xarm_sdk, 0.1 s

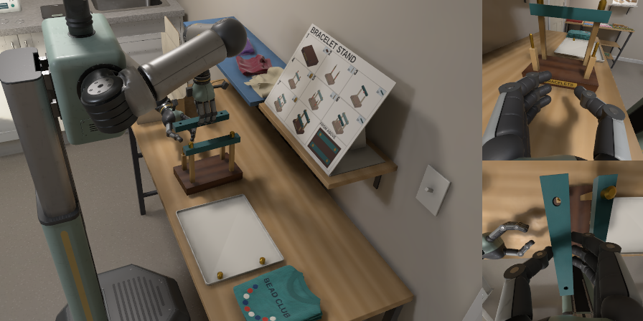R 419 111 244, 1 -2 -100, 6 -100 2, 24, tips 0 -22 144, 23 19 146, 0 20 146, -23 20 146. L 386 232 90, 20 -94 -26, -98 -21 0, 36, tips 0 28 144, 23 -26 147, 0 -26 146, -23 -26 146. Base. Camera -21 -1181 1113, 33 72 -61, 92 -39 3
right.set_servo_cartesian([418.7, 110.5, 244.3, 178.9, -0.6, 3.5])
right.set_gripper_position(160)
right.move_thumb(0.0, -21.8, 143.8)
right.move_index(23.0, 19.4, 146.3)
right.move_middle(0.0, 19.6, 146.2)
right.move_ring(-23.0, 19.9, 146.0)
left.set_servo_cartesian([386.1, 232.3, 89.9, 179.8, -75.0, -77.8])
left.set_gripper_position(243)
left.move_thumb(0.0, 27.9, 144.4)
left.move_index(23.0, -26.0, 146.6)
left.move_middle(0.0, -25.8, 146.4)
left.move_ring(-23.0, -25.9, 146.5)
base.move(0.0, 0.0, 0.0)

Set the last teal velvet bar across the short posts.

right.set_servo_cartesian([420.9, 111.9, 233.5, 179.0, -1.0, 3.0])
right.set_gripper_position(60)
right.move_thumb(0.0, 5.4, 131.7)
right.move_index(23.0, 2.6, 140.3)
right.move_middle(0.0, 2.8, 140.2)
right.move_ring(-23.0, 3.0, 140.0)
left.set_servo_cartesian([385.9, 232.3, 90.0, 179.9, -75.0, -77.8])
left.move_thumb(0.0, 28.7, 144.1)
left.move_index(23.0, -26.1, 146.5)
left.move_middle(0.0, -25.6, 146.3)
left.move_ring(-23.0, -25.6, 146.4)
